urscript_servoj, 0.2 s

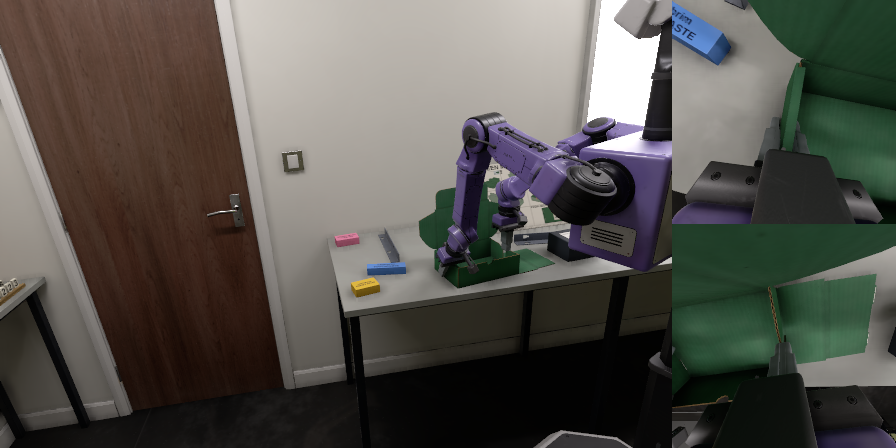R joints 96 24 61 98 -68 -73 107, 463 -66 74, 2 1 -100, -24 -97 -1, 0. L joints 117 -5 7 104 -7 21 -11, 536 154 24, 50 -13 -86, -25 -97 1, 14. Torso joints 822. Base. Camera -370 1048 695, 83 -44 -35, -50 -86 -10
servoj([1.6746, 0.4210, 1.0624, 1.7117, -1.1890, -1.2826, 1.8673]) # right
rq_move(255) # right
servoj([2.0341, -0.0926, 0.1177, 1.8166, -0.1267, 0.3631, -0.1840]) # left
rq_move(216) # left
set_torso([0.822])
set_base([0.000, 0.000, 0.0000])

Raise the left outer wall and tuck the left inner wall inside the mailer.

servoj([1.6504, 0.4111, 1.0517, 1.6921, -1.2021, -1.2708, 1.8592]) # right
servoj([2.0476, -0.1160, 0.1137, 1.8397, -0.1225, 0.4256, -0.1924]) # left
rq_move(227) # left
set_torso([0.820])
set_base([0.000, 0.000, -0.0003])
